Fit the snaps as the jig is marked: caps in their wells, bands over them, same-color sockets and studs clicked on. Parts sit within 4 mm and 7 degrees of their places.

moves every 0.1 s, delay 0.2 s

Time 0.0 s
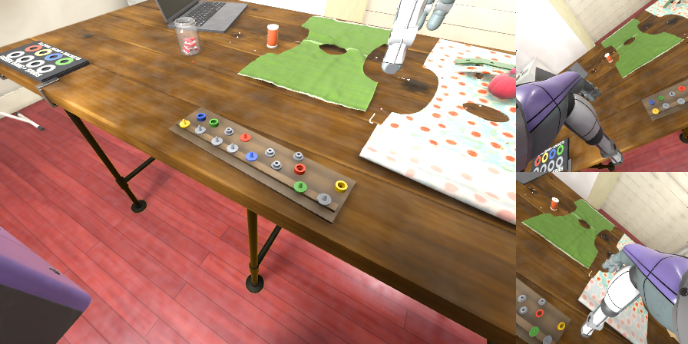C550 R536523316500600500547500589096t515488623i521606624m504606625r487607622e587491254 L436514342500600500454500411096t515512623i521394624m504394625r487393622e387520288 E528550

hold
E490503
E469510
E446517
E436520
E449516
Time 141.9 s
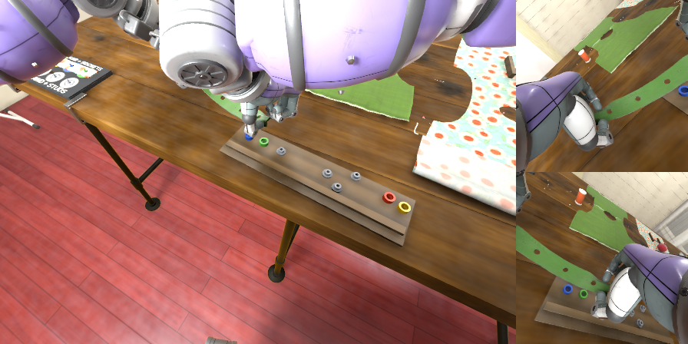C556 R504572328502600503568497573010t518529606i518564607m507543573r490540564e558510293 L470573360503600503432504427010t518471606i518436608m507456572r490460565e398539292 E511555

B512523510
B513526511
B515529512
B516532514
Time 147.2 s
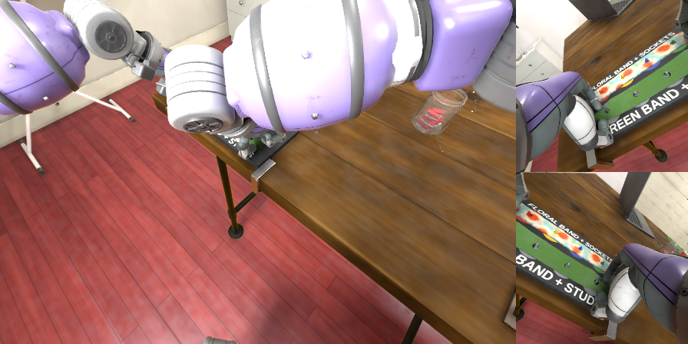C556 R501587327502600503568497573010t518529606i518564608m507543573r490540564e554519295 L466587359503600502432503427010t518471606i518436608m507456572r490460565e396543289 E511555

Rt500498500r500500501
Rm500500501
hold
hold
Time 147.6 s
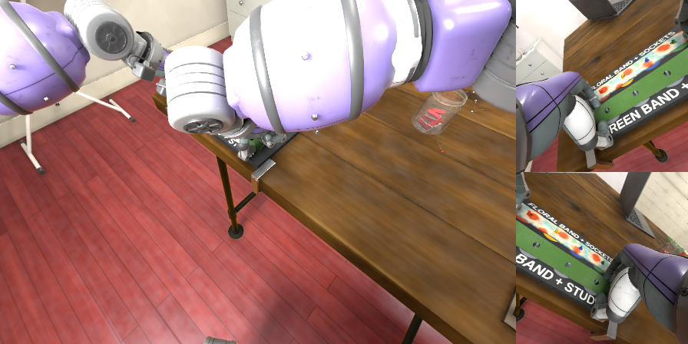C556 R501587327502600503568497573014t517526606i517567608m506543574r490540566e554519295 L466587360503600502432503427014t517473606i517432608m507456574r490460566e396543289 E511555

R501500501 L500500501
R501500502t499497500i499503500 L501500501t500503500i500497500
L501500501t500504500
Ri500503500
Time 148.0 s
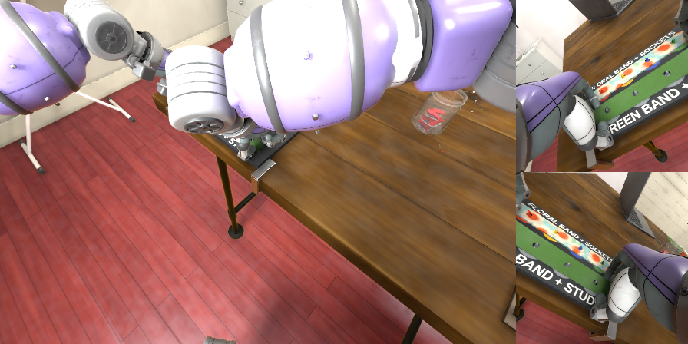C556 R501587327502600503568497573014t517526606i517567608m506543574r490540566e554519295 L466587360503600502432503427014t517473606i517432608m507456574r490460566e396544289 E511555

hold
hold
hold
R500497500t500498500i499502500 L500497500t500501501i500498500
R501493499t500500501i499500500 L500493500t500498500i500503500
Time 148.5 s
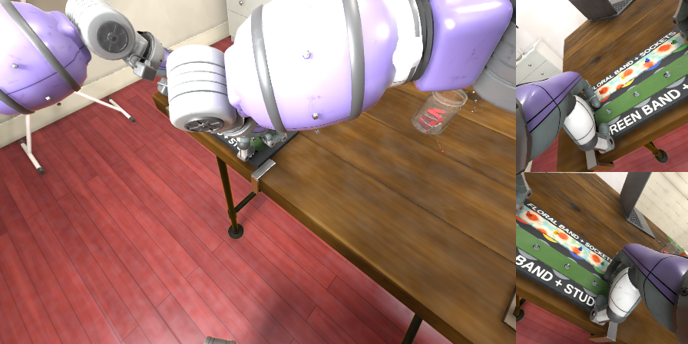C556 R501587328502600503568497573019t517523606i517571608m506543574r490540566e554519295 L467587360503600502432503427020t517477606i517429608m507456574r490460566e396544289 E511555

R503490496 L500488500t500495500i500505500
R507488493t500501500i500499500 L502485499
R516482493 L512482492500501500500i500503500
R526475495499499500500 L524481485500504500500
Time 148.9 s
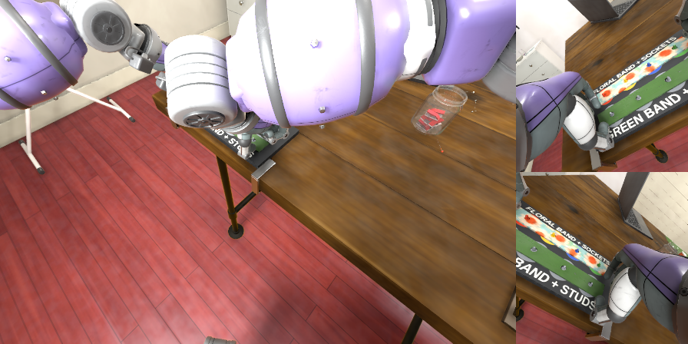C556 R502585327502600503568497574020t517522607i517571608m506543574r490540566e555517295 L467584360503600502432504427017t517476606i517431608m507456574r490460566e396543289 E511555

R537473500 L535485479500506500500t500502500i500502499e509496510
R543476503499499500500 L541492475500506500500t500500499i500504499m500500497r500499498e512498512
R548480501500498500500 L545497472500507500500t500501500i500501500m499500500r500500501
R550484496500498499500 L545500472500507500500t500498500i500502500m499500500r500500499
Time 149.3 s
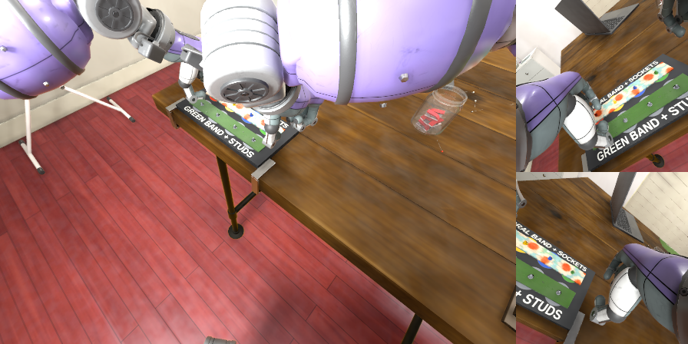C556 R515574325502600502567497574019t517523606i517571608m506543574r490540566e566511291 L478577353503600502428504431013t517473606i517435607m507456574r490460566e398541292 E511555

R549490490 L544500473500507500500i500498501m500500502r500500501
R550494486499499500500 L544500473499507500500i500498500
R551498484499498500500 L545500472499508500500
R551500483 L545500472500508500500e530502517
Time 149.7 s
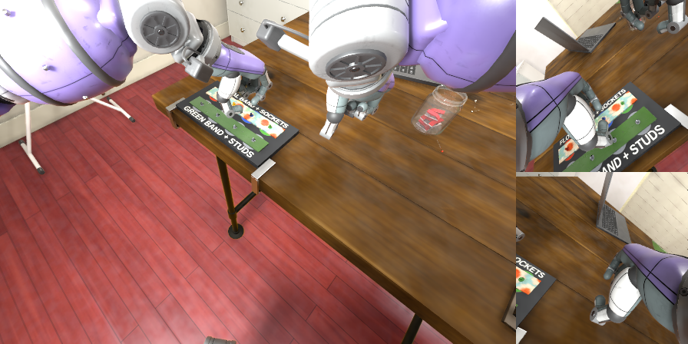C556 R536568323502600502565497576019t517523606i517571608m506543574r490540566e587507281 L498576341503600502421504439011t517472606i518435608m506457574r490460565e406543298 E511555

R549501484500499500500 L543500473500507500500
R550502484500498500500e539507451 L544500473500507500500
R550504484 L544500473500507500500
R550504483499499500500 L544500472500507500500
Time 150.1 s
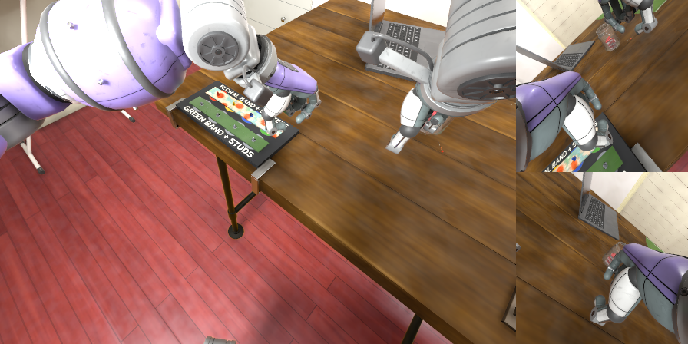C556 R558568316501600502563498578019t517523606i517571608m506543574r490540566e607509264 L517576329503600502415503448011t517471606i518434608m506457574r490459566e420545306 E511555

R548504481499499500500 L544500472500507500500
R548504478500498500500 L544500473500507499500
R546504475500498500500 L543500473500507500500e542499505
R544503473 L543500473500507500500e543497503
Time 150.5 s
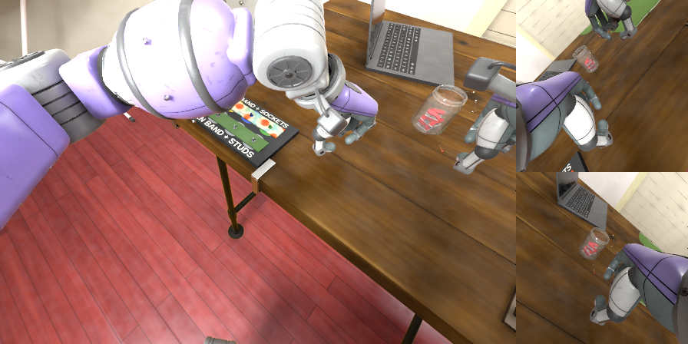C556 R580569308501600501561498579019t517523606i517571608m506543574r490540566e620515241 L536576317503600501409503458011t517471606i518434608m506457574r490459566e437547311 E511555

R542501469499499500500 L543500473500507499500e544498500
R541499466 L544500472500507499500
R539495466500498500500 L543499473500507500500
R539493465e486528446 L544500473500507500500
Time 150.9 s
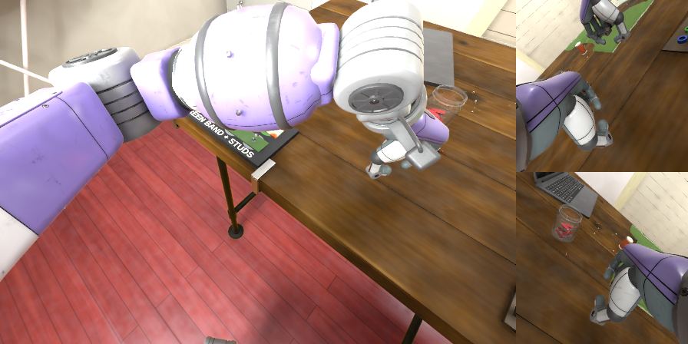C556 R597570297501600501560499580019t517523606i517571608m506543574r490540566e624525213 L553577306503600501406503466011t517471606i518434608m506457574r490459566e456546312 E511555

R539491466500499500500e484522453 L540500475500506499500e539493491
R540490467499498500500e483514459 L536500478500506499500e533483493
R541488468e483510466 L526500484500504499500e523479496
R541487470e485511475 L516500490500502500500e514482498
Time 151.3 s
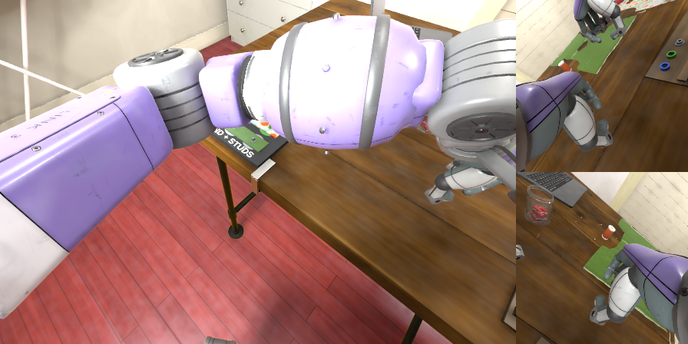C556 R614568282500600501558499582019t517523606i517571608m506543574r490540566e619535190 L571577295503600500403503476011t517471606i518434608m506457574r490459566e475544309 E511555

R541487470499498500500e487510480 L507500495500501500500e507490499
R539489470e489508484 L502500499
R535492470e489505484
R529496470500499500500e489499484
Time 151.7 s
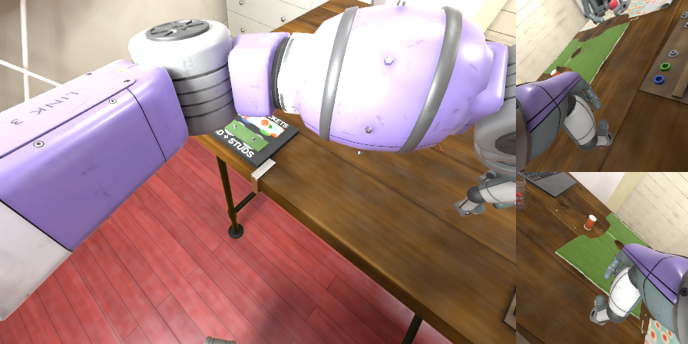C556 R634561267500600500555500583019t517523606i517571608m506543574r490540566e612540178 L580577290503600500402503480011t517471606i518434608m506457574r490459566e483537308 E511555

R517500476e490496485
R507502483499499499500e491499487
R501502492e495502494
R500501498500500500500
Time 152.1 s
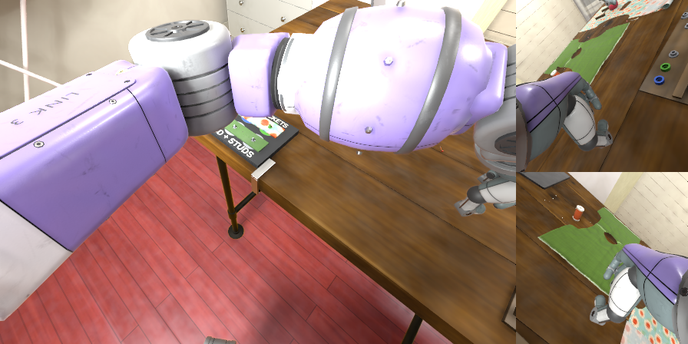C556 R644560255500600500554500584019t517523606i517571608m506543574r490540566e607540171 L580576290503600500402503480011t517471606i518434608m506457574r490459566e483537308 E511555

hold
hold
R499500500
B498497498
R500500500 B496493495
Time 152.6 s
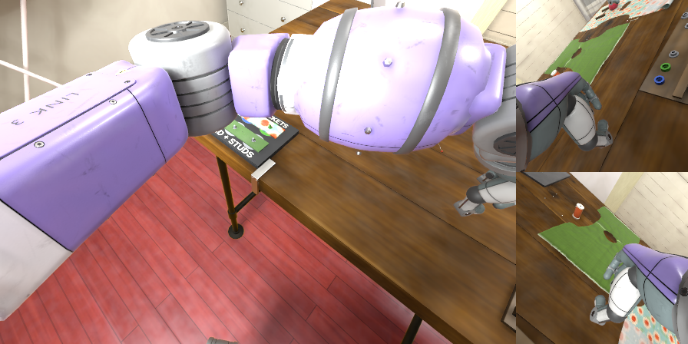C556 R644561254500600500554500584019t517523606i517571608m506543574r490540566e606541169 L580577290503600500402503480011t517471606i518434608m506457574r490459566e483537308 E511555

B493488491
B490482487
B488478484
B486474482
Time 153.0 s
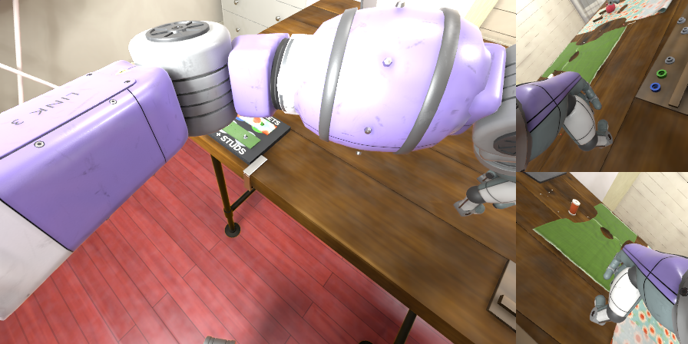C556 R644561254501600500554500584019t517523606i517571608m506543574r490540566e606541170 L580577290503600500402503480011t517471606i518434608m506457574r490459566e482537308 E511555

B483471479
B481469477
L500499499 B480467475
B480465474
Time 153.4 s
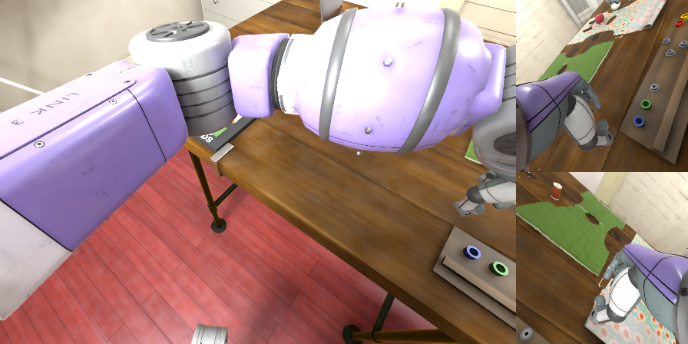C556 R644561254500600500554500584019t517523606i517571608m506543574r490540566e605541171 L580577290503600500402503480011t517471606i518434608m506457574r490459566e480537309 E511555

B479463474
B479463474
B479464474
B480466474
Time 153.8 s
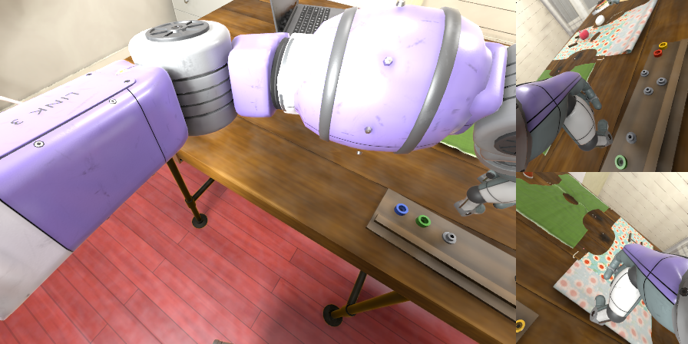C556 R644561254500600500554500584019t517523606i517571608m506543574r490540566e606541169 L580577290503600500402503480011t517471606i518434608m506457574r490459566e483537307 E511555

B481468476
B483471479
B485474481
B487478483
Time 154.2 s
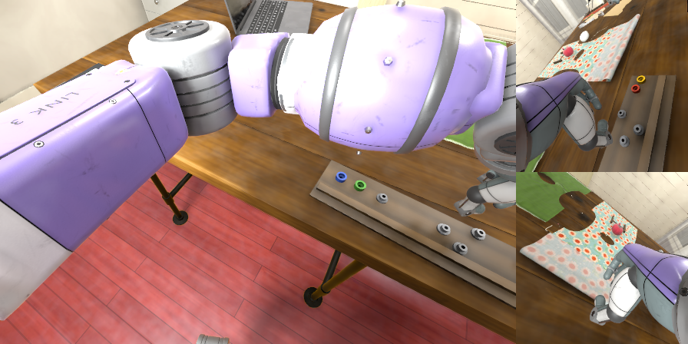C556 R644561254500600500554500584019t517523606i517571608m506543574r490540566e605541172 L580577290503600501402503480011t517471606i518434608m506457574r490459566e480537309 E511555

B490482487
B493487491
B495491494
hold
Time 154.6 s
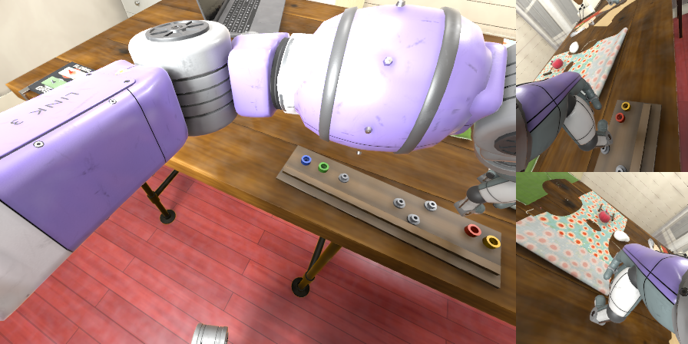C555 R644561254500600500554500584019t517523606i517571608m506543574r490540566e606541171 L580577290503600501402503480011t517471606i518434608m506457574r490459566e482537308 E511555

hold
hold
hold
hold
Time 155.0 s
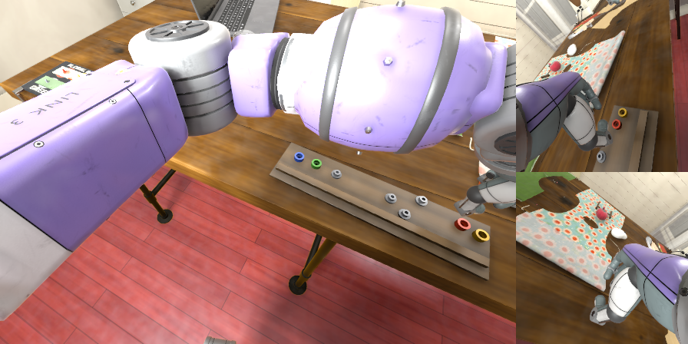C556 R644561254500600500554500584019t517523606i517571608m506543574r490540566e606541169 L580577290503600501402503480011t517471606i518434608m506457574r490459566e483537308 E511555

R500504499 L501503498
R500508499 L501507497e501497500
R501514498 L501513497500501500500e500494501
R501518496 L500518498e500500500
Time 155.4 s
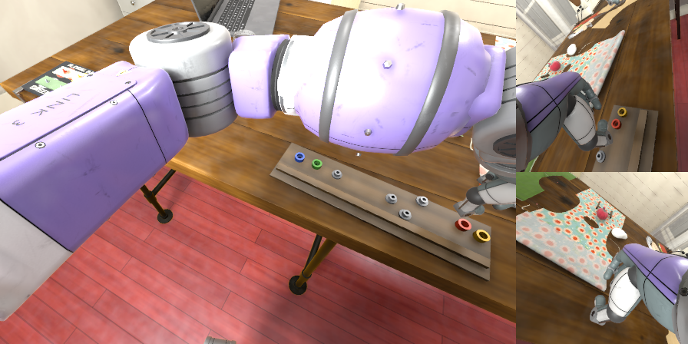C556 R644561254500600500554500584019t517523606i517571608m506543574r490540566e606541169 L580577290503600500402503480011t517471606i518434608m506457574r490459566e483537308 E511555

R501515497 L500517500e498506500
R500510499 L500512500500500499500
R500506499 L500506500
hold
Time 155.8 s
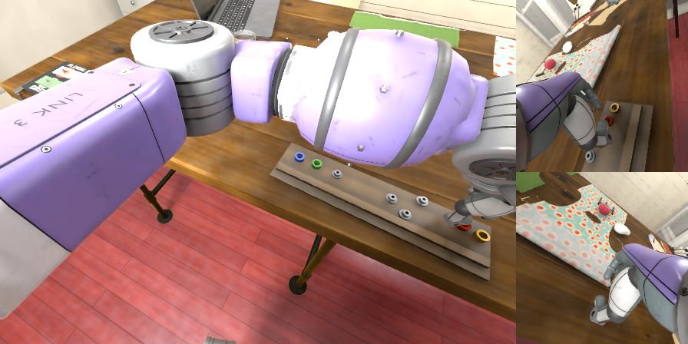C556 R644568253500600500554500584019t517523606i517571608m506543574r490540566e604542167 L580584289503600500402503481011t517471606i518434608m506457574r490459566e483537308 E511555

hold
hold
L499503499
L498505497
L499508498
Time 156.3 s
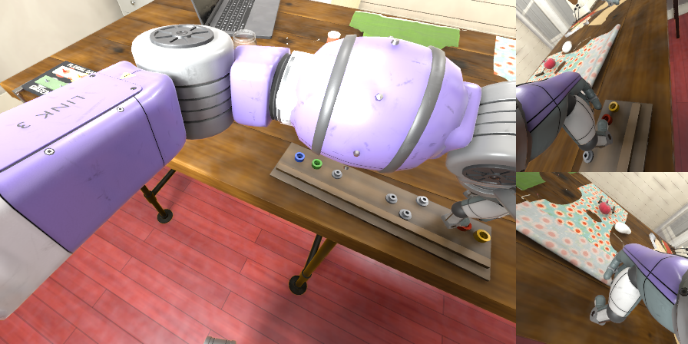C556 R644569252500600500554500584019t517523606i517571608m506543574r490540566e603543167 L580585289504600501402504481011t517471606i518434608m506457574r490459566e483538308 E511555

L500509500
L500507500
L500504500
L500502500
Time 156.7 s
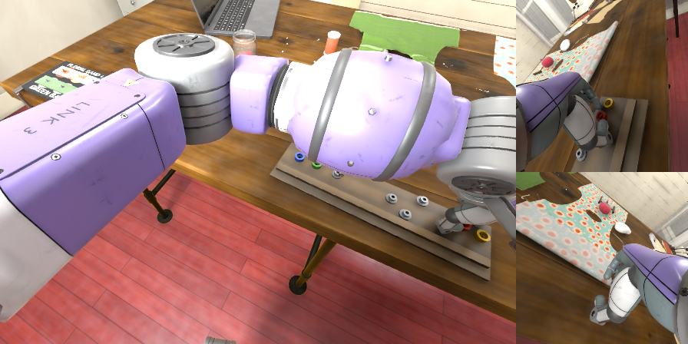C556 R644569252500600500554500584019t517523606i517571608m506543574r490540566e604543167 L580588288504600501402504481011t517471606i518434608m506457574r490459566e482540307 E511555

hold
Lt501498500i500502500
L500501500t500496500i500505500
hold
Li500505500
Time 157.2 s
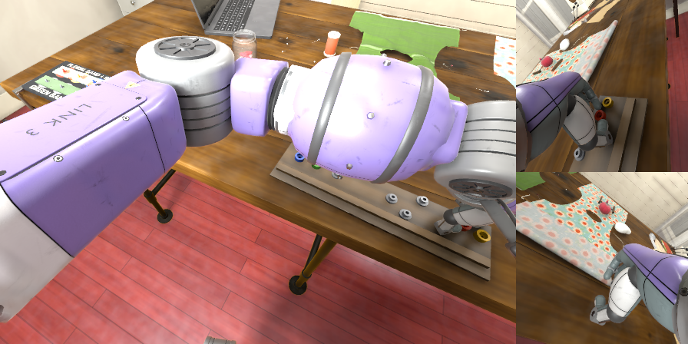C556 R644569253500600500554500584019t517523606i517571608m506543574r490540566e604543167 L580589288504600501402504481011t517471606i518435608m506457574r490459566e482541307 E511555

Lt500499501i500502500
Lt500501500i500501499m500500499
Lt501500499i501502499m500500497r500500497
L500500500t501498499i501504499
L500497500i500503500m500500497r500500497
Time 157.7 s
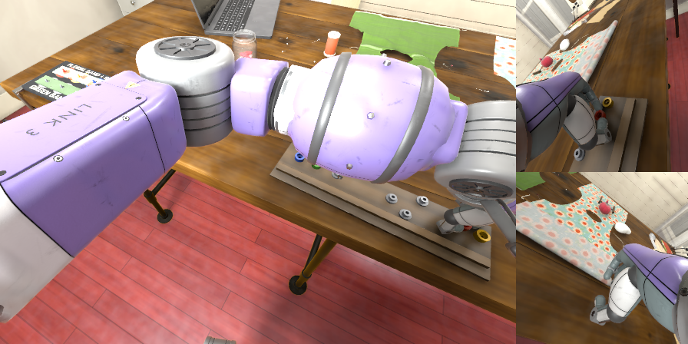C556 R644569253500600500554500584019t517523606i517571608m506543574r490540566e604543167 L580589288504600501402504481006t517468606i518439608m506457574r490459566e482541307 E511555

L500491500t500499500m500500497r500500497
L498485501500499500500i500502499m500500497r500499498
L488478506500497500500
L476474512500494501500
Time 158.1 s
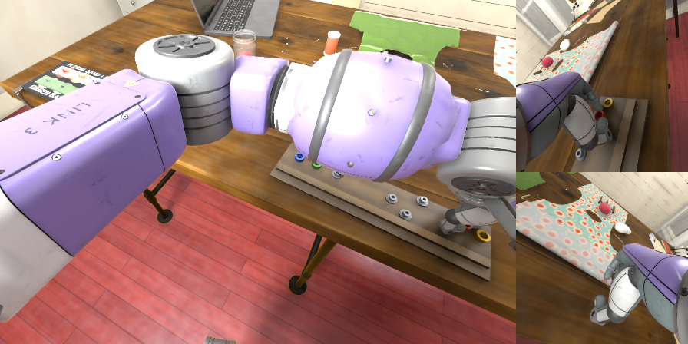C556 R644569253500600500554500584019t517523606i517571608m506543574r490540566e604543167 L580588288504600501402504481005t518468606i518439608m506456571r490459562e482540307 E511555

L464479518500490500500e469486512
L458488521500489500500e460490512
L453494524500488500500e456495510
L453499523500488501500e455499507
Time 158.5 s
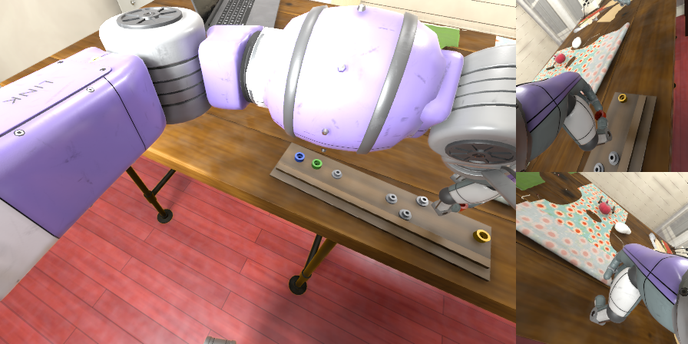C556 R644569253500600500554500584019t517523606i517571608m506543574r490540566e603543167 L570578293503600501404504472005t518468606i518439608m506457568r490459561e474535311 E511555

L452500524500487501500i501503498e454500504
L452500524500487501500t500497499i501504498r500500499e454500501
L452501524500487501500m500499499e452499499
L453500523499488500500e454499495
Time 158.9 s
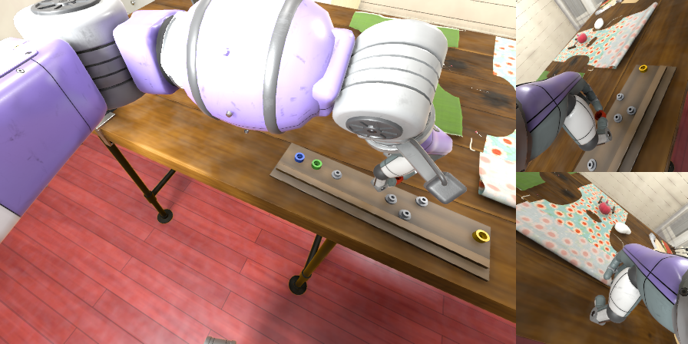C556 R644569253500600500554500584019t517523606i517571608m506543574r490540566e603543167 L550577303503600502411504455005t518468606i518439608m506457568r490459561e454534314 E511555

L453500523500488500500m500500499r500500499e453498492
L452500524500487501500
L453500524500487501500
L453500524500487500500
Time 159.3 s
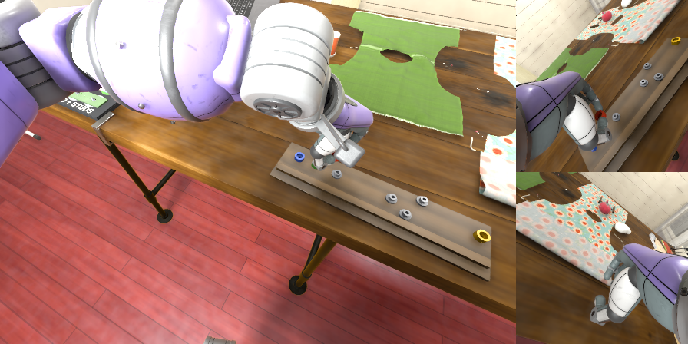C556 R644569252500600500554500584019t517523606i517571608m506543574r490540566e603543167 L528576313503600502421504439005t518468606i518439608m506456567r490459560e433533312 E511555

L452500524500488500500
L452500524500488501500e461495479
L452500524500487501500e465494478
L453500523500487500500e467497476
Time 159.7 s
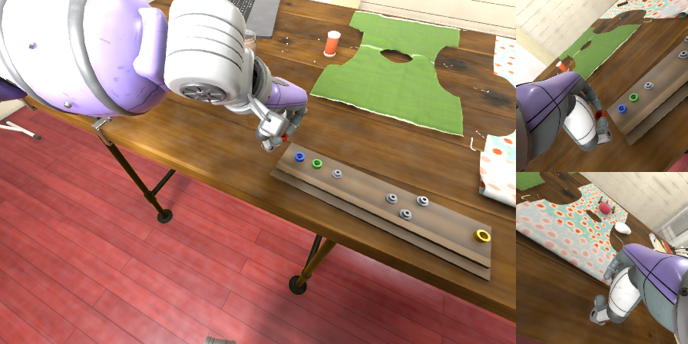C556 R644569253500600500554500584019t517523606i517571608m506543574r490540566e604543167 L508576323503600503434504425005t518468606i518439608m506456567r490459559e414534305 E511555

L453501523500488500500e469497475
L452500524500488501500
L452500524500487501500
L452500524500487500500
